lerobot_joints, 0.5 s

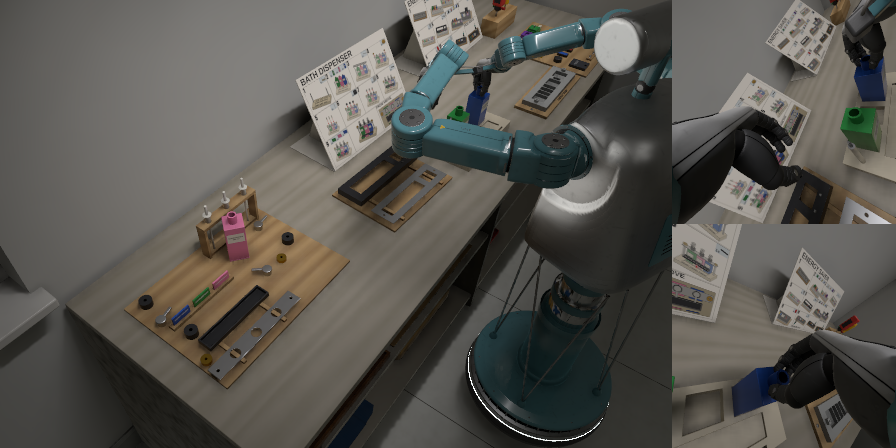R joints 105 15 -108 80 -121 75 -83, 623 -86 150, 3 0 -100, 93 -37 3, 17, tips 15 32 124, 24 64 125, 6 64 125. L joints 94 44 -78 104 61 -75 51, 569 168 222, 0 0 -100, -98 20 0, 32, tips 15 -24 124, 24 -71 125, 7 -70 125. Torso joints 286. Base. Camera -511 1092 1139, 61 -35 -72, -49 -87 1
{"right_j1.pos": 104.9, "right_j2.pos": 14.6, "right_j3.pos": -108.3, "right_j4.pos": 80.5, "right_j5.pos": -120.8, "right_j6.pos": 75.0, "right_j7.pos": -83.4, "right_grip.pos": 18, "right_thumb_x.pos": 15.3, "right_thumb_y.pos": 31.7, "right_thumb_z.pos": 124.0, "right_index_x.pos": 24.1, "right_index_y.pos": 64.2, "right_index_z.pos": 125.4, "right_middle_x.pos": 6.3, "right_middle_y.pos": 63.6, "right_middle_z.pos": 124.9, "left_j1.pos": 93.9, "left_j2.pos": 43.6, "left_j3.pos": -78.2, "left_j4.pos": 104.5, "left_j5.pos": 60.8, "left_j6.pos": -75.0, "left_j7.pos": 50.6, "left_grip.pos": 33, "left_thumb_x.pos": 15.2, "left_thumb_y.pos": -23.7, "left_thumb_z.pos": 123.8, "left_index_x.pos": 24.4, "left_index_y.pos": -70.5, "left_index_z.pos": 125.1, "left_middle_x.pos": 6.9, "left_middle_y.pos": -70.5, "left_middle_z.pos": 125.0, "t1.pos": 285.5, "forward.pos": 0.0, "left.pos": 0.0, "turn_left.pos": 0.0}

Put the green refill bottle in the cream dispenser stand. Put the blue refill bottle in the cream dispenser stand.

{"right_j1.pos": 104.8, "right_j2.pos": 14.6, "right_j3.pos": -108.3, "right_j4.pos": 80.5, "right_j5.pos": -120.8, "right_j6.pos": 74.9, "right_j7.pos": -83.3, "right_grip.pos": 32, "right_thumb_x.pos": 15.2, "right_thumb_y.pos": 24.1, "right_thumb_z.pos": 123.9, "right_index_x.pos": 24.1, "right_index_y.pos": 70.5, "right_index_z.pos": 125.4, "right_middle_x.pos": 6.7, "right_middle_y.pos": 70.1, "right_middle_z.pos": 124.7, "left_j1.pos": 94.0, "left_j2.pos": 43.6, "left_j3.pos": -78.1, "left_j4.pos": 104.5, "left_j5.pos": 60.8, "left_j6.pos": -75.1, "left_j7.pos": 50.6, "left_grip.pos": 33, "left_thumb_x.pos": 15.0, "left_thumb_y.pos": -23.5, "left_thumb_z.pos": 123.8, "left_index_x.pos": 24.4, "left_index_y.pos": -70.6, "left_index_z.pos": 125.0, "left_middle_x.pos": 6.9, "left_middle_y.pos": -70.6, "left_middle_z.pos": 124.9, "t1.pos": 285.4, "forward.pos": 0.0, "left.pos": 0.1, "turn_left.pos": 0.0}
